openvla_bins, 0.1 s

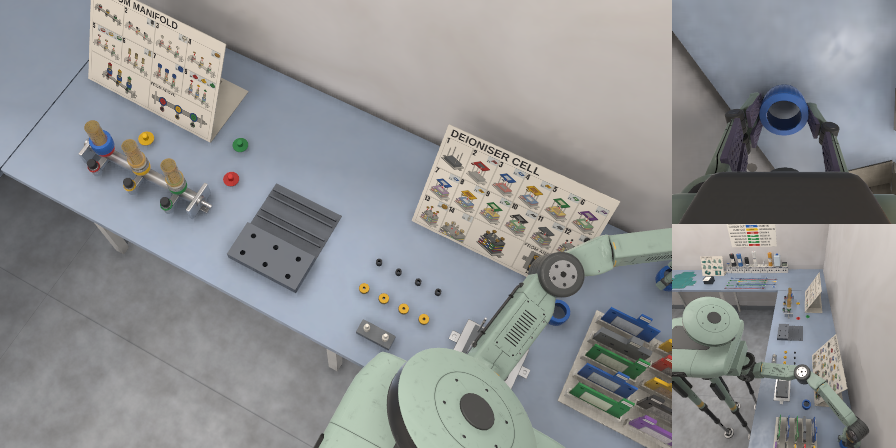R 819 128 1812, 2 40 92, -79 57 -22, 55. Base. Camera 1771, -2 -40 -92

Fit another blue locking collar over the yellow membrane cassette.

122 123 114 128 126 124 96 128 128 128
